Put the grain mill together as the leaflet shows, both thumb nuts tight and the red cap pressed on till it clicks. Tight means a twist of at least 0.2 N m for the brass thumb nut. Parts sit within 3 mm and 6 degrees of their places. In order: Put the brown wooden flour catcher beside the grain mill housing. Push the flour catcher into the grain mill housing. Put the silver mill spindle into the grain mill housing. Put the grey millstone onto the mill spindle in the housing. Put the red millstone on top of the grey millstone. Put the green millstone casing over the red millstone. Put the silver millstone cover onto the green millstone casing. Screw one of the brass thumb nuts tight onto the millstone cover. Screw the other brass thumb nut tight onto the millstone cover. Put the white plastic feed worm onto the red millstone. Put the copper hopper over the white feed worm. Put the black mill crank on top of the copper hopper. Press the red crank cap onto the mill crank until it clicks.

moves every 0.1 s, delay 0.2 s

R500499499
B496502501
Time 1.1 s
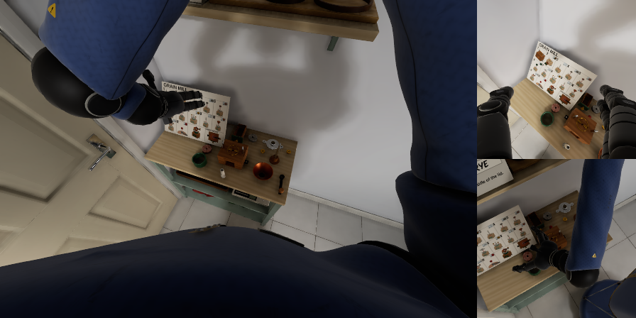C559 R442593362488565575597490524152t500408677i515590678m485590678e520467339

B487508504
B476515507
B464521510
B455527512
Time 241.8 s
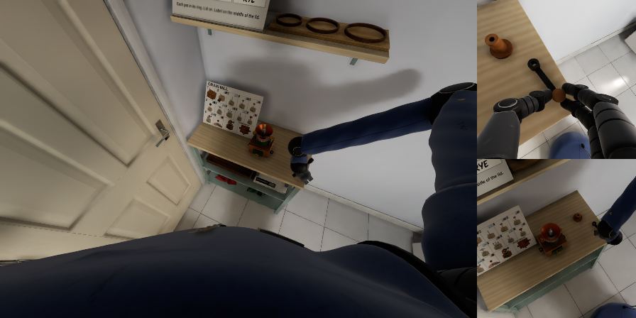C559 R591715355539589526556500417014t500482676i515519678m485518677e643572335

R469455516495470503500t500514494i500487495m500488496e521464488
R465451519496464503500e523460484
R463449520497461503500m500489496
R463449521499461503500
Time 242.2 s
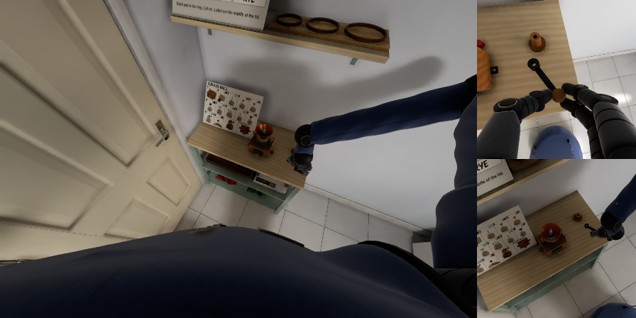C559 R581699360525592531582497443013t500482676i515518677m485518677e648560333

R463451523502461503500
R465452527504462502500
R467454534506464501500e519481478
R470458539507467501500e514482483
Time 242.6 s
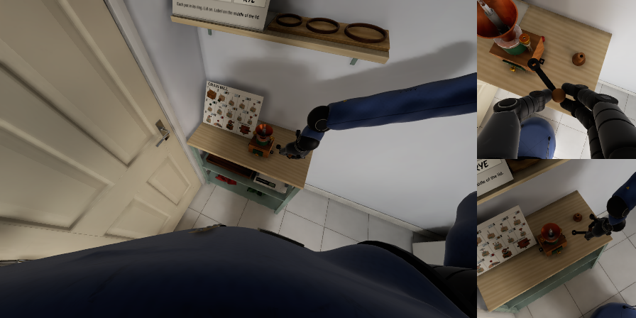C559 R566679370502592538600499495013t500482676i515518677m485517677e656546325

R478467544507474501500
R487476546506482501500
R494486538503490501500
R498493527502495501500
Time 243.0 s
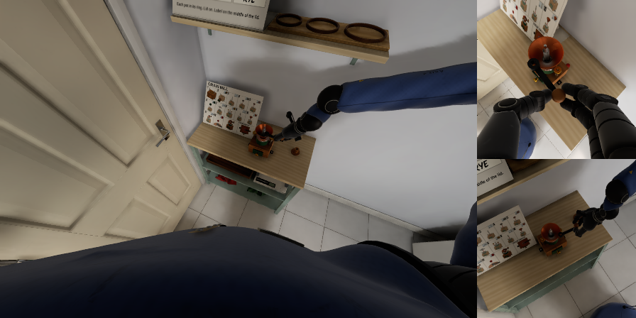C559 R555664387485589543593498537013t500482676i515518677m485517677e660538321

R499497513
R499498504
hold
hold
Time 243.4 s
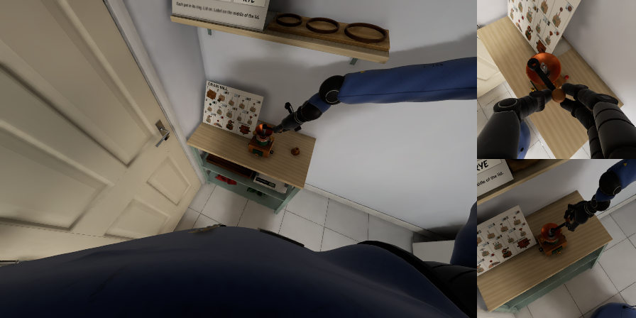C559 R554662397482588544590497543013t500482676i515518677m485517677e660538321

R501500507
R504502515500501500500e499501501
R504507514e497503504
R502510507
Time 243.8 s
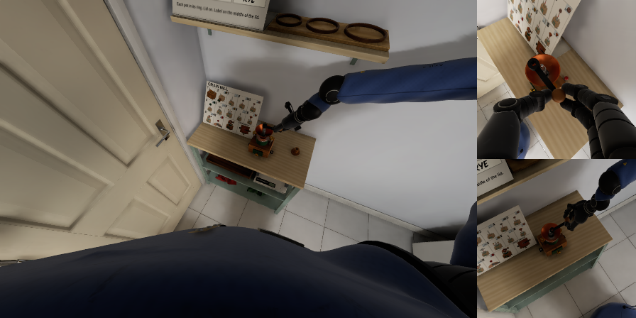C559 R555662399481588545590497543013t500482676i515518677m485517677e660538321

R500511502500500500500
R499511499
R499511498
R499510499
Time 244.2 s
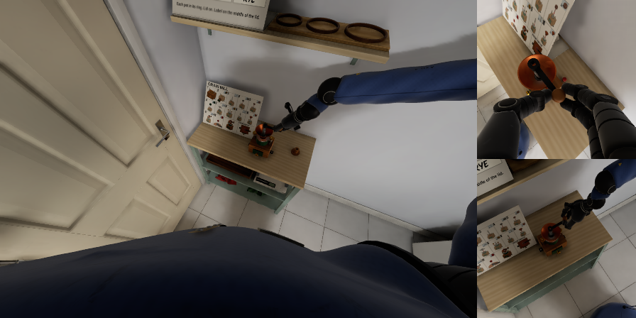C559 R556667402482588544591498542013t500482676i515518677m485517677e659540322

R499506499
hold
hold
hold
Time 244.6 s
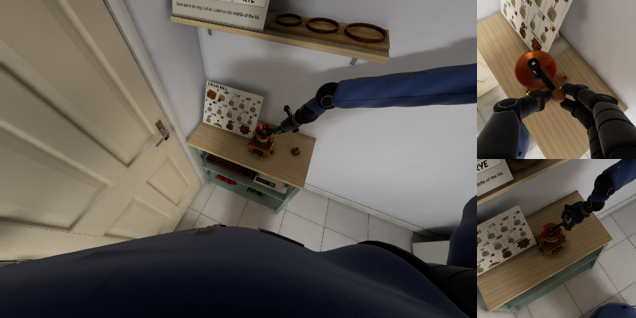C559 R556671402482588544591498542013t500482676i515518677m485517677e658543323

R498502499
R498506500
R498505500
hold
hold
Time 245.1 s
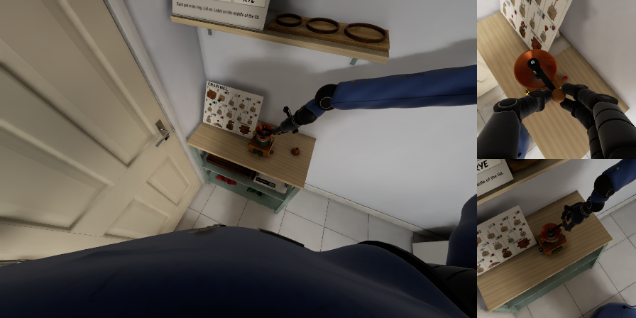C559 R556673402482588544591498542013t500482676i515518677m485517677e658544323

hold
Rt500507497i500494498m500495498
Rt500501500i500499500m500499500
Rt500499500i500502500m500502500
Rt500498500i500503500m500503500
Rt500497500i500504500m500504500
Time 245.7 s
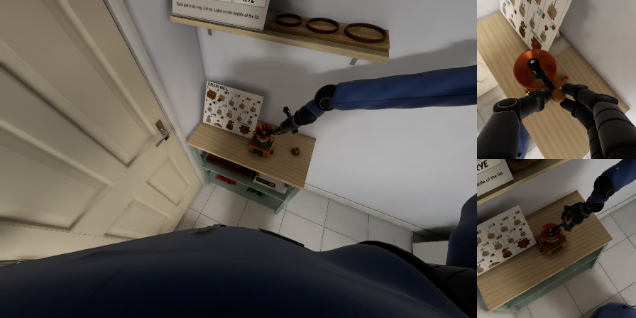C559 R555673402482588544591498542015t500481676i515518678m485518677e658544323

Rt500497500
Rm500503500
hold
hold
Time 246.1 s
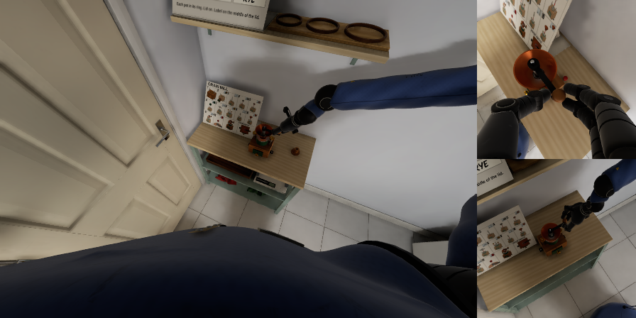C559 R555673402482588544591498542022t500478676i515523678m485522678e658544323

hold
hold
Rm500499500
hold
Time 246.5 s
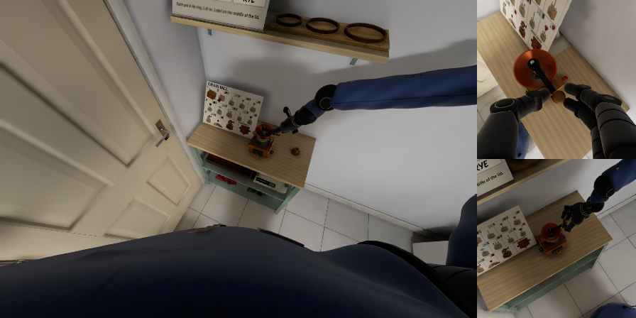C559 R555673402482588544591498542024t500477676i515523678m485524678e658544323

hold
R499489499
R499480499500501500500
R500476500499503501500
R502480501498506503500t500499500
R508486504497514507500t500498500i500501500e507497492
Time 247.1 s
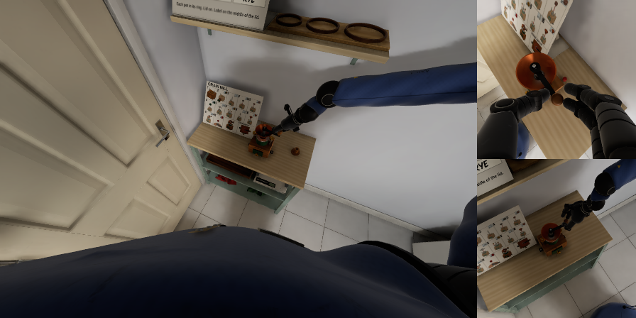C559 R556668402482588544591498541024t500477676i515523678m485523678e659542323

R514492506495523511500m500501500e509503490
R519497508494530514500t500498500e511509488
R522500509493534516500e512512487
R522501509493534516500e512513487
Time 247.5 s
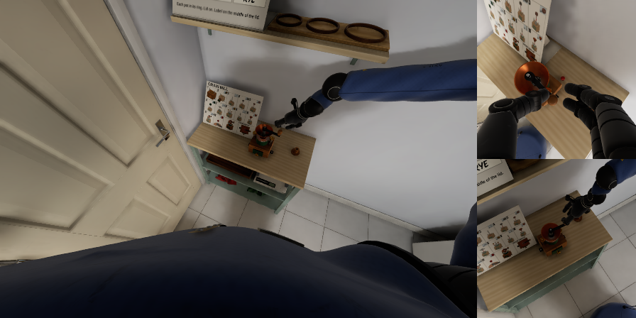C559 R560663404482588544598511517026t500475676i515524678m485524678e661540320

R519503507494531515500e510511488
R514502506496524511500e507509491
R508501503497516507500
R503498502499508504500
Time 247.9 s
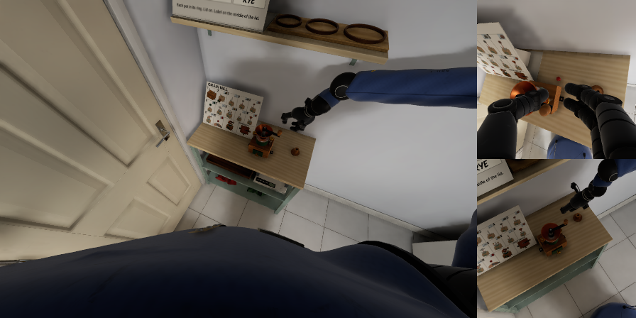C559 R569665408483588544590532470028t500474676i515524678m485524678e665544315

R500499500500503501500
hold
hold
Ri500501500m500501500
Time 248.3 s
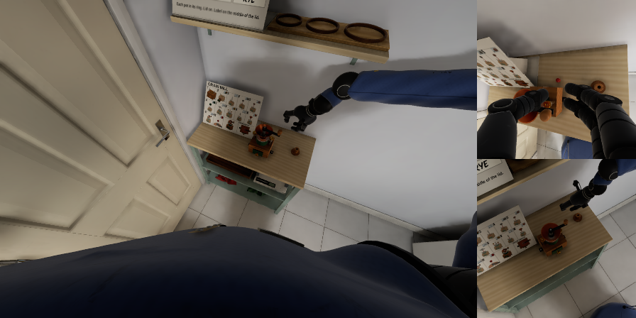C559 R571665409483588544584536460028t500474676i515524678m485524678e667546313

Rt500491504i500510503m500510503
Rt500469507i500531506m500528505
R499498499t500451504i500546503m500551503
Rt500449497i500554497m500553498
Rt500462493m500535495
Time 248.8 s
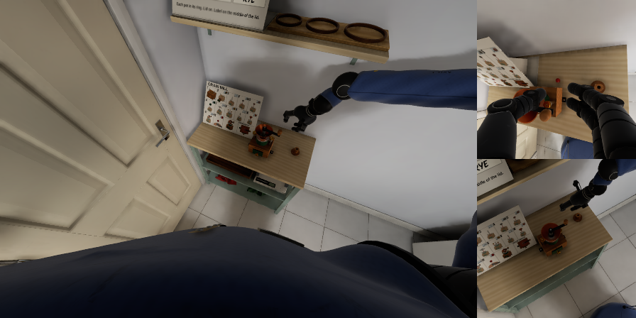C559 R571665409483588544584536460050t500463681i515536682m485535681e666546313

Rt500481495i500521495m500519495
Rt500492497
hold
R499499499t500503500i500497500m500496500
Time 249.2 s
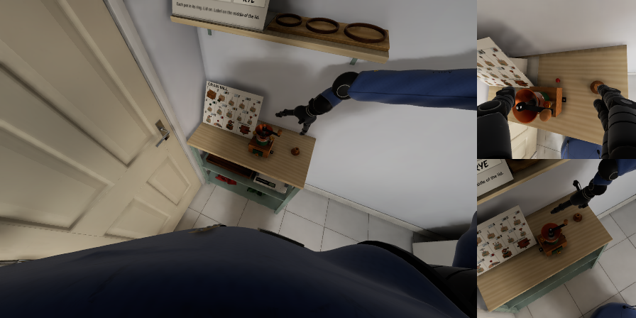C559 R571665409483588544584536460152t500410677i515588679m485586679e666546313

R500500501501502501500t500512500i500488500m500488500
R501501504502504502500t500512500
R502503506502506503500t500510499i500490499m500490499
R502504508503508503500t500507499i500490499m500489499
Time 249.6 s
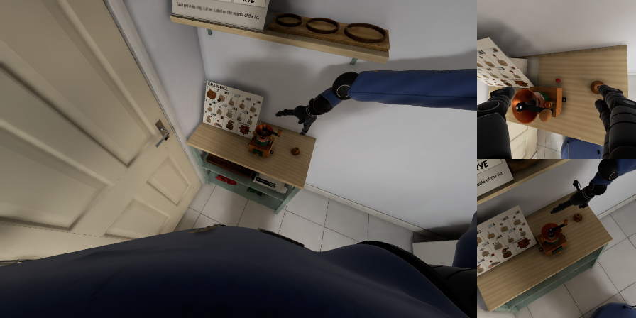C559 R571665410483588544584536459148t500414677i515585679m485584679e667546313

R503506511504511505500t500506500i500489500m500489500
R504508513505514507500t500506500i500488500m500488500
R505510515505516509500t500507500i500488500m500487500
R504511516504518511500t500507500i500488500m500488500
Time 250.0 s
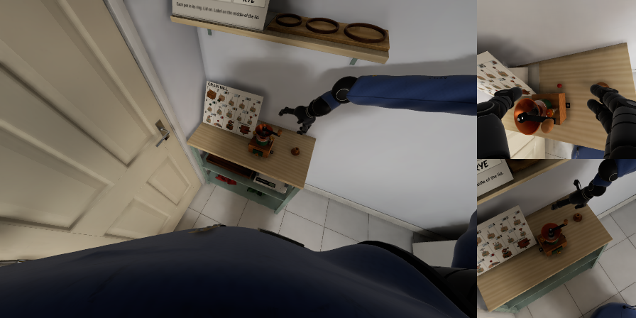C559 R573667414484585549577542451121t500426677i515570678m485569678e667550312

R503511516503519512500t500508500i500488500m500488500
R502511515502519513500t500508500i500488500m500488499e499518499
R502511514501519514500t500509500i500488496m500488494
R501511513499519514500t500510500i500488491m500488489
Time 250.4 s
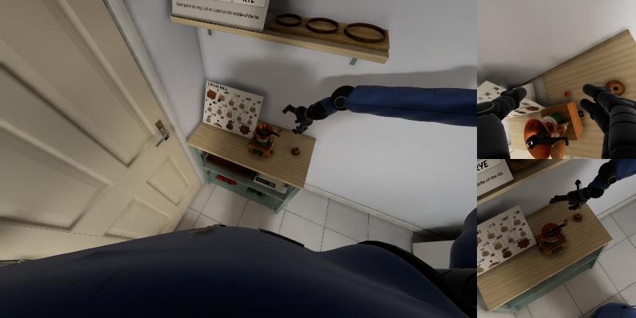C559 R575672421486581557555555437099t500434677i515556678m485555678e668558311

R500511511498519514500t500510500i500487484m500487484
R499510511498518514500t500509500i500488486m500489488
R500511509497518514500t500511492i500490491m500490493
R499510509496518515500t500512488i500490497m500490498
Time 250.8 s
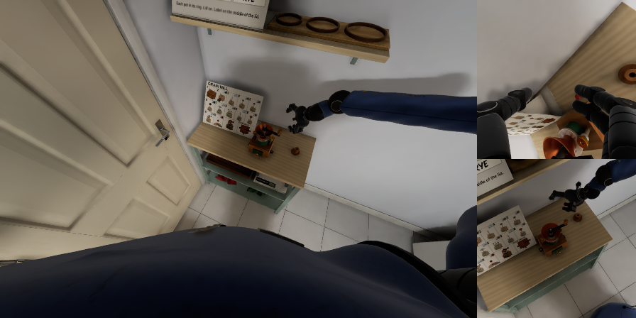C559 R576677427486579560523562425070t500446677i515539669m485538667e667564311

R498510508495519515500t500512484i500494499m500494499
R497509507494518514500t500512489i500495500m500495500e493511506
R497509507493518514500t500509494i500497500
R496509506493518514500t500507498
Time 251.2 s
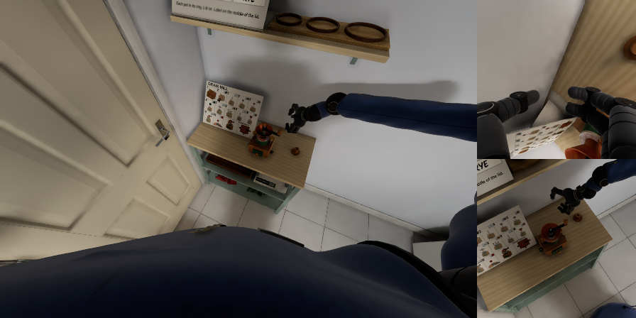C559 R576682431485579559489558419043t500461665i515527660m485526660e665571312

R497510505492519513500t500505499
R496508505492519513500t500505500
R495508505491518513500t500504500m500499500
R495509504491518512500t500504499i500498499m500498499
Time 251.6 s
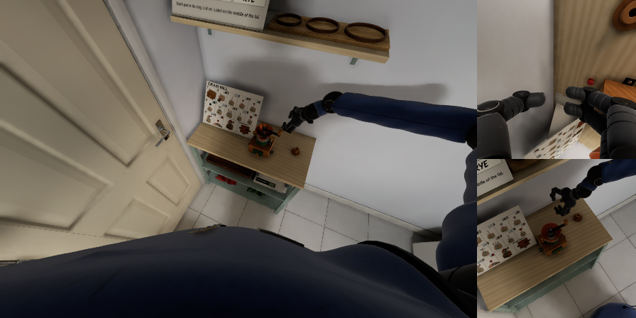C559 R575687434484582555456544421030t500471659i515524660m485524660e662576315

R495509504490519512500t500500499i500499500m500499500
R495508504490519511500t500500501i500500501m500501500
R494508503490519511500t500499501i500501501e487509511
R494508502490519510500
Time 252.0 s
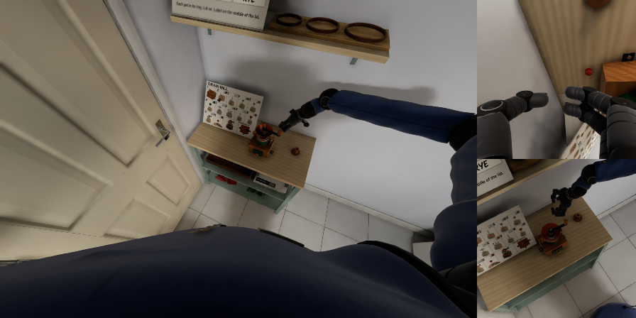C559 R574691436482586548430523433025t500475658i515523660m485522660e658581317

R494508502489520510500
R494508501488520509500
R493508500488519509500
R492507500489520508500
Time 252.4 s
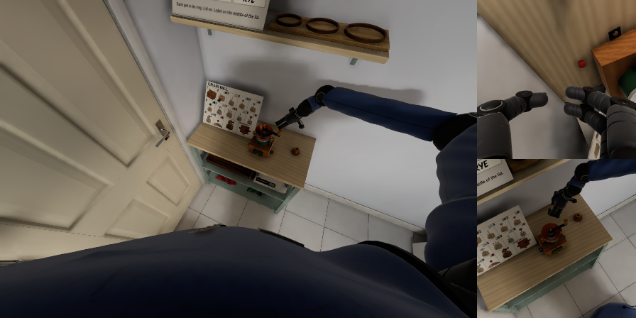C559 R572696437481590540411502454026t500475659i515524660m485524660e653585321

R492507500488520507500
R491508499488520507500
R490507498487520506500
R490507496487520505500
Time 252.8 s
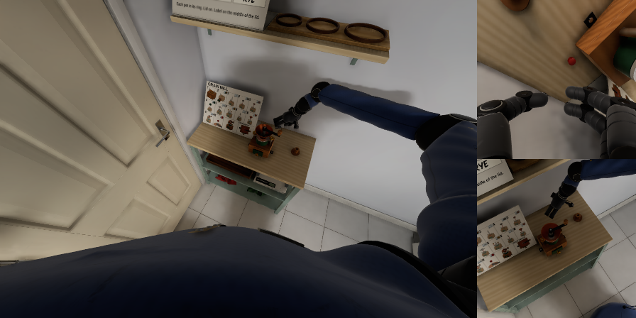C559 R569700437480593530403484482026t500475659i515524661m485524660e647590326

R489506495487520505500e479506516
R488507493486520504500
R486505492485519503500
R485505490485518502500
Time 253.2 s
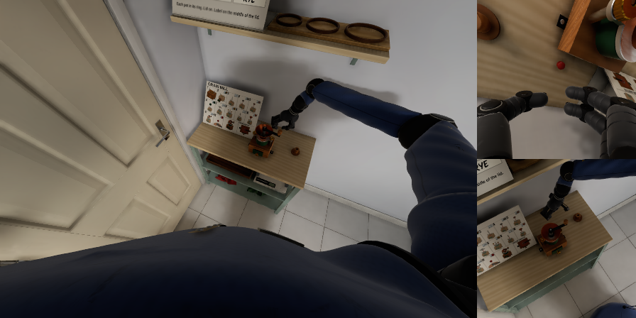C559 R566704435478596518404475515026t500475659i515524661m485524660e639594330

R485505488486516501500
R487504488487514501500
R488502489490511500500
R490501490492509500500
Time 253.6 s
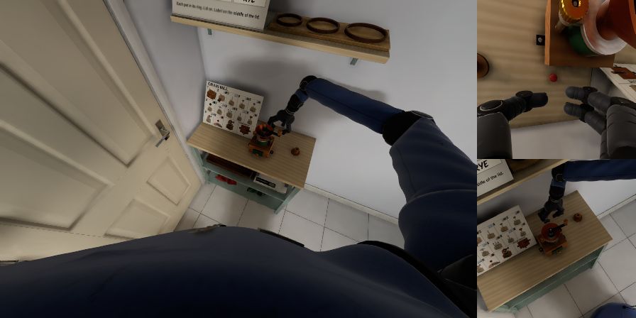C559 R560707431477597504413478545027t500475659i515524661m485524660e630597336

R491500492494505500500e486499510
R494499494495503500500e489495510
Re492495508
R498499498499501499500
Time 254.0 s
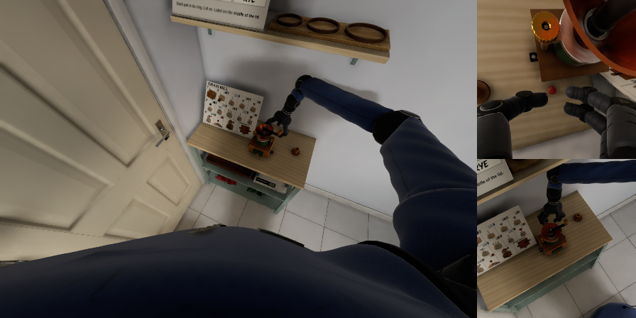C559 R556708427477597495420484558027t500475659i515524661m485524660e625598339

hold
hold
R503499504505499501500
R509502509509498501500
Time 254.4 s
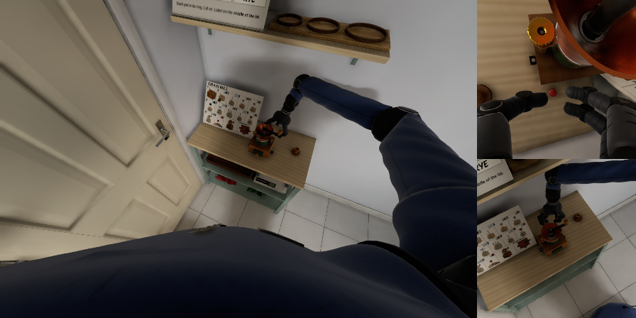C559 R556708427477597493421486560027t500475659i515524661m485524660e624597340

R516511506510498499500
R518519501509499497500
R513525495505500496500
R506526493500501496500
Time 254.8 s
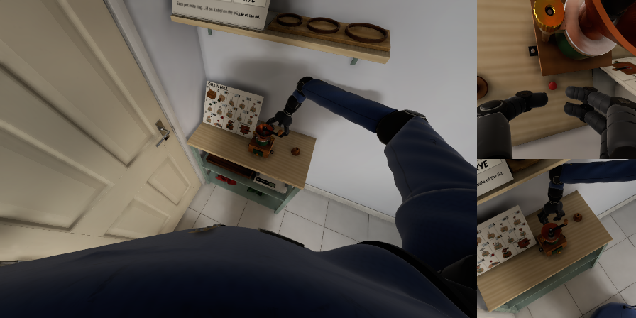C559 R559710430477597502420480557027t500475659i515524661m485524660e629598337

R492523495495502499500
R484517499492502502500
R481510502492501503500
R484505502493501503500
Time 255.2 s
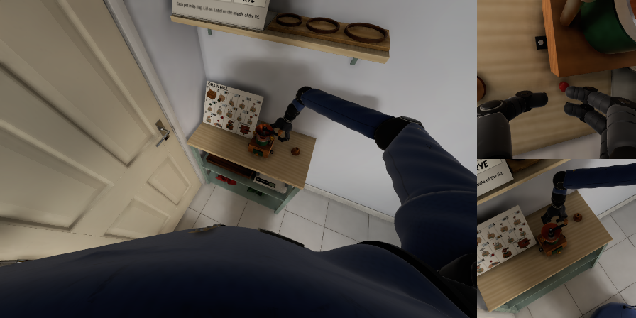C559 R562721428481598502420483557027t500475659i515524661m485524660e627603336

R491501501
R496499499
hold
hold
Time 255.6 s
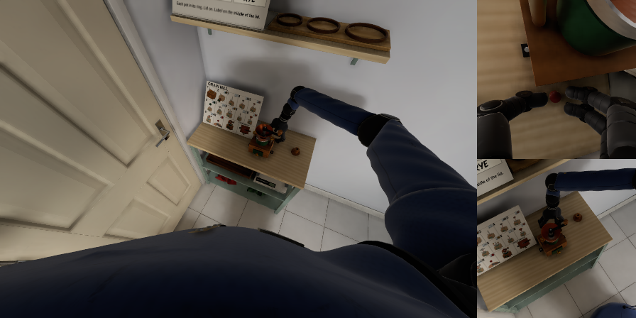C559 R556725428477597493421485560027t500475659i515524661m485524660e617604341

R498506499
R497513499499499499500t500505500i500495500m500496500
R496514498t500506500m500495500
R496510498500500500500i500494500m500495500
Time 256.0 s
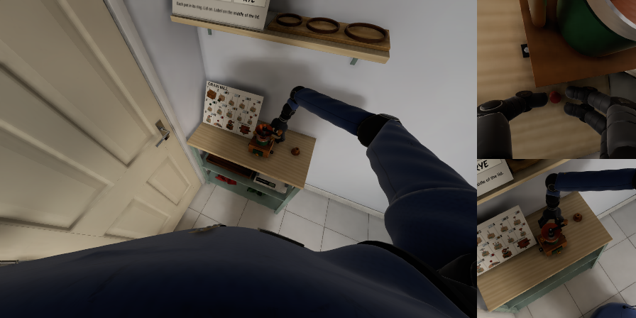C559 R556725429477597493421485560027t500475659i515524661m485524660e616605341

R499506498t500503500i500494500m500495500
Rt500498500i500494500m500500501
Ri500494500m500501500
Ri500494499
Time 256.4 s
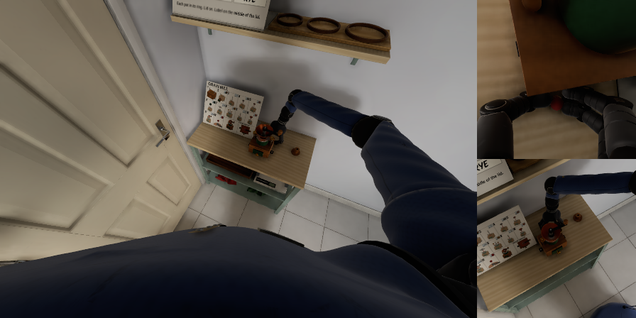C559 R555730428477597492421486560015t500480658i515517661m485519660e614607341

Ri500494500
R499500498t500499501i500498500
Rt500502500i500500499m500498499
Rt500505499i500498498m500495498
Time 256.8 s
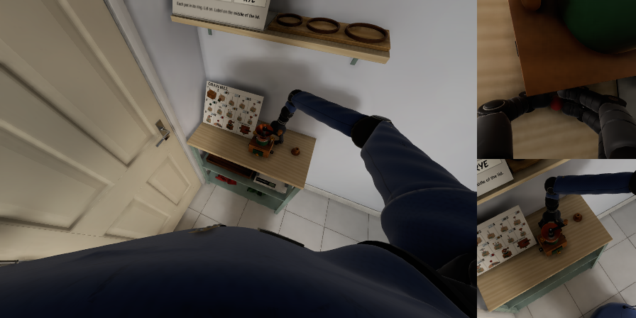C559 R555730428477597492421486560013t500479657i515510660m485520660e613607342

Rt500506499i500496498m500494498
hold
Ri500497499m500493498
Rt500505498
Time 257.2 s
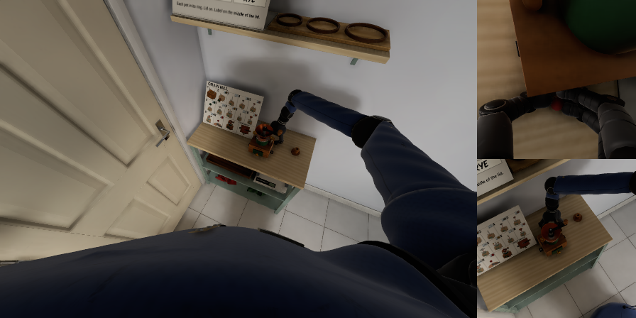C559 R555730428477597492421486560009t500482657i515508659m485519660e613607341

R499498499
R499490499i500499500m500492498
R501482499501499500500m500493498
R512477498503497500500t500503499i500501501m500495498
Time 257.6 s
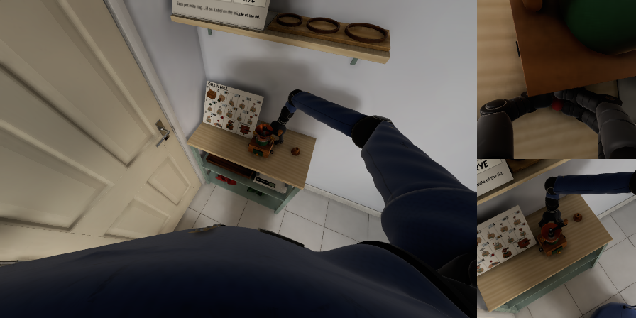C559 R555730428477597492421486560007t500482658i515505658m485519660e614607341

R525477496505493500500t500502499i500502501m500495498e528485491
R538471493509485501500
R544464490512476500500
R542461484514468499500t500504498
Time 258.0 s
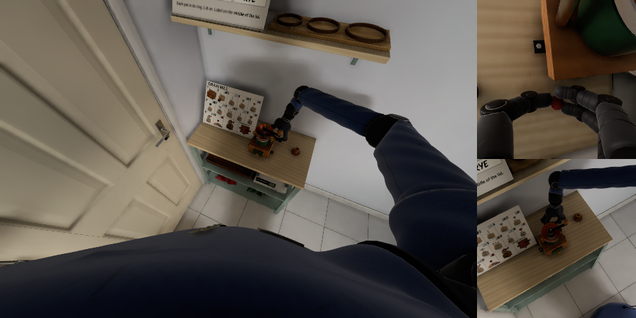C559 R562721427478597496417483553008t500482658i515506659m485519661e623603338

R533461482516463497500i500499500m500494498
R524464480515460495500i500498499
R516466479514459494500t500505497m500493497e533470480
R508469479513459493500t500506497e527471483
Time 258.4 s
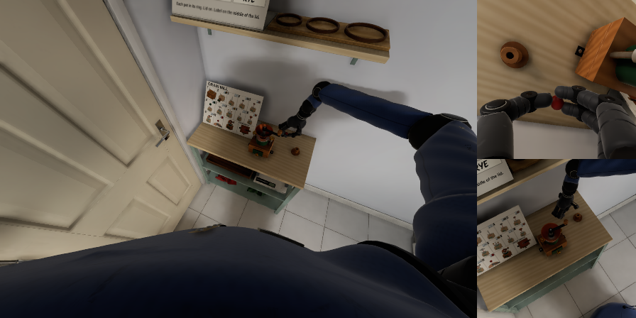C559 R578706422480598508402479504008t500482658i515506659m485519661e644591327

R504472479512459492500
R501473479511459491500i500498500m500492497
R498474478511459490500t500506497
R495475478510459489500
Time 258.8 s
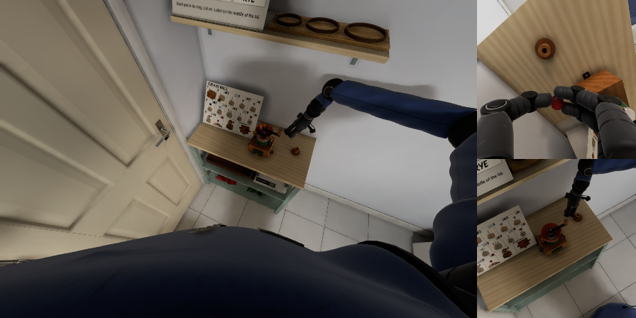C559 R582694413484598515417495445007t500482658i515505658m485519661e657579319

R493476478509459489500e510479493
R490477478508459488500e508479495
R489478478508459487500e507479496
R487479479507459486500
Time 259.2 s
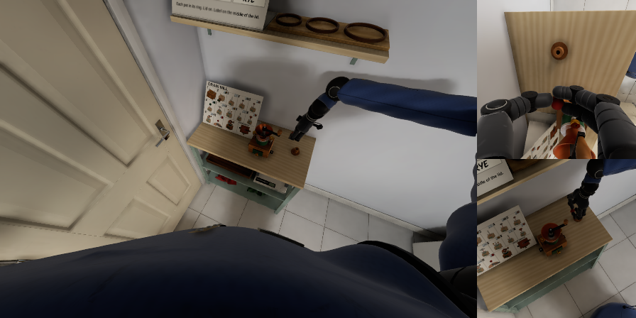C559 R580684405488597522463516408006t500482658i515503658m485519661e663570314

R486479480506459485500
R485480481505459485500
R484481483505459484500
R481481487504460483500
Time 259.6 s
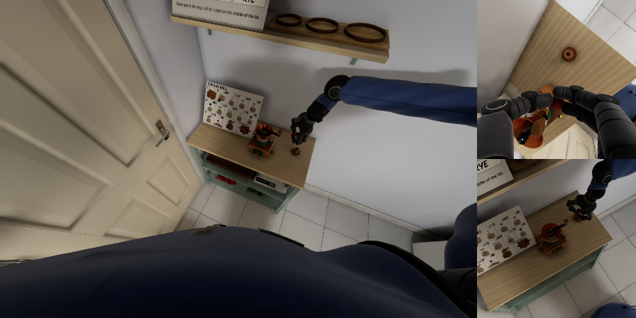C559 R576675397494596527526527407006t500483658i515503658m485519661e665562314

R478483489502460483500e484481521
R474485495500460482500
R471488500499460482500
R463492509496462482500
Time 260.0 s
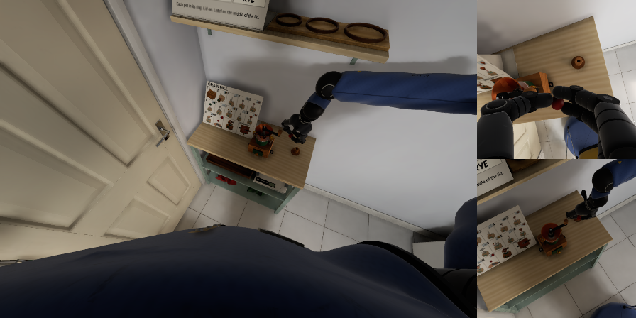C559 R568668392500596530578519440006t500483658i515503658m485519661e661554320

R458496518494465483500
R455502528492473486500e438490552
R458507533492482489500e437494546
R467508529494490493500
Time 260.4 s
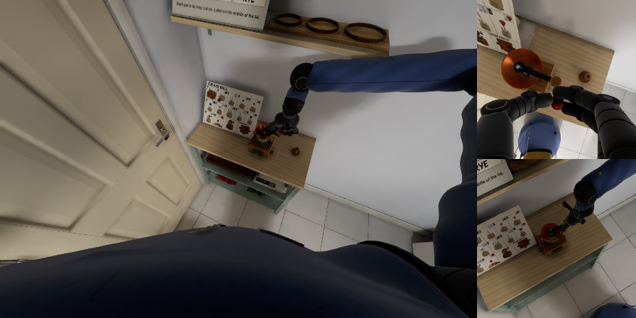C559 R553666397508596526599494490006t500483658i515503658m485519661e644548337

R478506519496496497500e463488522
R491502509e480486511
R497498502500500500500
hold
